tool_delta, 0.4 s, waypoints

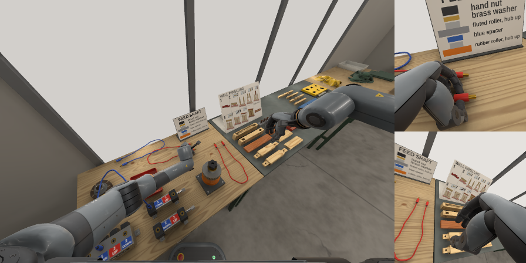R 308 397 372, 0 100 0, 0 0 100, 27, tips 17 25 124, 25 68 124, 6 69 125, -15 69 121. L -38 748 546, 42 88 23, 61 -9 -78, 2, tips 16 -30 107, 24 -53 108, 6 -44 71, -13 -41 63. Base. Camera 748, 0 71 70, 100 0 0

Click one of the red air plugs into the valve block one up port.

R500500500t500500499i500500500m500500500r500500500 L501500498500500500498t503484492i499516490m500500496r500500497 B500500500
